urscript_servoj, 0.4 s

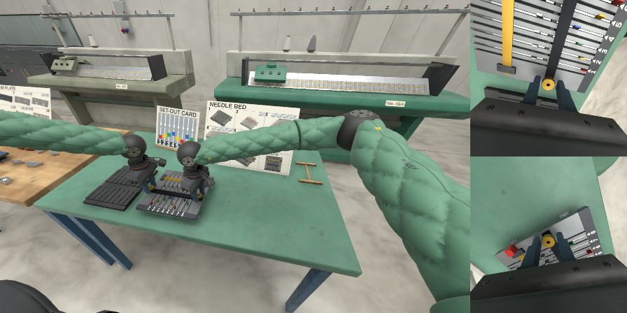R joints 91 3 -101 107 -92 79 -150, 541 253 66, 0 0 -100, -96 27 0, 32. L joints -28 112 6 129 91 -60 136, 540 470 66, 0 0 -100, -100 -2 0, 32. Torso joints 668. Base. Head 12 37. Camera 147 25 591, 78 16 -60, 20 -98 0
servoj([1.5939, 0.0589, -1.7593, 1.8678, -1.6132, 1.3818, -2.6259]) # right
rq_move(182) # right
servoj([-0.4884, 1.9570, 0.1026, 2.2436, 1.5872, -1.0392, 2.3776]) # left
rq_move(182) # left
set_torso([0.668])
set_base([0.000, 0.000, 0.0000])
set_head([0.2018, 0.6390])

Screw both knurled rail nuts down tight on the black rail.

servoj([1.5938, 0.0569, -1.7592, 1.8639, -1.6118, 1.3835, -2.6281]) # right
rq_move(255) # right
servoj([-0.4922, 1.9575, 0.1045, 2.2427, 1.5894, -1.0380, 2.3808]) # left
rq_move(255) # left
set_base([0.000, 0.000, 0.0002])
